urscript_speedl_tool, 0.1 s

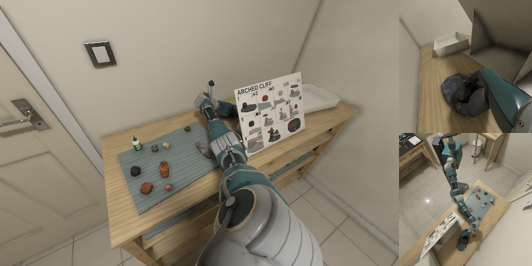R 163 498 782, 23 67 71, 95 1 -32, 37, tips 15 18 124, 24 69 126, 7 72 125, -10 41 57, -21 40 52. Base. Head -57 41. Camera 535, 0 66 75, 100 0 0

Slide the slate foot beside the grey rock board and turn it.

speedl(in_tool([-0.051, -0.079, -0.056, -0.09, -0.01, 0.09]), a=5)
rq_move(197)
set_thumb([0.000, 0.000, 0.000])
set_index([0.000, 0.000, 0.000])
set_middle([0.000, 0.000, 0.000])
set_ring([0.000, 0.000, 0.000])
set_little([0.000, 0.000, 0.000])
set_base([0.000, 0.000, 0.00])
set_head([0.00, 0.00])
